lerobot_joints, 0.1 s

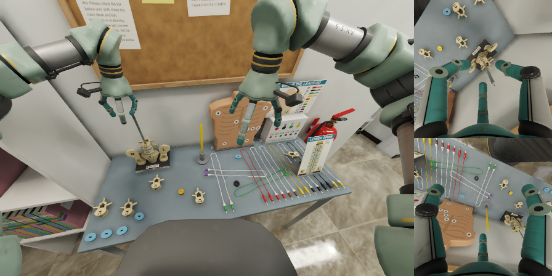R joints 110 32 -78 105 -117 135 118, 432 -133 1220, 0 0 -100, 0 100 0, 142, tips 0 -82 147, 71 41 147, -71 41 147. L joints 111 39 -99 79 -131 133 75, 553 311 1169, -3 19 -98, 8 98 18, 53, tips 0 35 147, 29 -17 147, -30 -17 147. Torso joints 430. Base. Camera 110 -1 1470, 72 -1 -69, -2 -100 0
{"right_j1.pos": 109.8, "right_j2.pos": 32.2, "right_j3.pos": -78.5, "right_j4.pos": 105.3, "right_j5.pos": -117.4, "right_j6.pos": 134.5, "right_j7.pos": 117.9, "right_grip.pos": 100, "right_thumb_x.pos": 0.0, "right_thumb_y.pos": -81.9, "right_thumb_z.pos": 146.7, "right_index_x.pos": 70.7, "right_index_y.pos": 40.8, "right_index_z.pos": 146.7, "right_middle_x.pos": -70.7, "right_middle_y.pos": 40.8, "right_middle_z.pos": 146.7, "left_j1.pos": 111.3, "left_j2.pos": 38.6, "left_j3.pos": -99.1, "left_j4.pos": 79.2, "left_j5.pos": -131.4, "left_j6.pos": 133.4, "left_j7.pos": 75.4, "left_grip.pos": 37, "left_thumb_x.pos": 0.0, "left_thumb_y.pos": 34.5, "left_thumb_z.pos": 146.6, "left_index_x.pos": 29.4, "left_index_y.pos": -17.2, "left_index_z.pos": 146.8, "left_middle_x.pos": -29.5, "left_middle_y.pos": -17.2, "left_middle_z.pos": 146.6, "t1.pos": 429.9, "forward.pos": 0.0, "left.pos": 0.0, "turn_left.pos": 0.0}

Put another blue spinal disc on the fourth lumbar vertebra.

{"right_j1.pos": 109.8, "right_j2.pos": 32.1, "right_j3.pos": -78.6, "right_j4.pos": 105.1, "right_j5.pos": -117.4, "right_j6.pos": 134.5, "right_j7.pos": 117.8, "right_grip.pos": 100, "right_thumb_x.pos": 0.0, "right_thumb_y.pos": -81.8, "right_thumb_z.pos": 146.7, "right_index_x.pos": 70.7, "right_index_y.pos": 40.8, "right_index_z.pos": 146.8, "right_middle_x.pos": -70.7, "right_middle_y.pos": 40.8, "right_middle_z.pos": 146.8, "left_j1.pos": 108.0, "left_j2.pos": 46.5, "left_j3.pos": -97.0, "left_j4.pos": 96.3, "left_j5.pos": -126.5, "left_j6.pos": 127.1, "left_j7.pos": 63.7, "left_grip.pos": 37, "left_thumb_x.pos": 0.0, "left_thumb_y.pos": 34.1, "left_thumb_z.pos": 146.6, "left_index_x.pos": 29.8, "left_index_y.pos": -17.7, "left_index_z.pos": 146.7, "left_middle_x.pos": -30.0, "left_middle_y.pos": -17.7, "left_middle_z.pos": 146.5, "t1.pos": 429.8, "forward.pos": -0.1, "left.pos": 0.2, "turn_left.pos": 0.0}
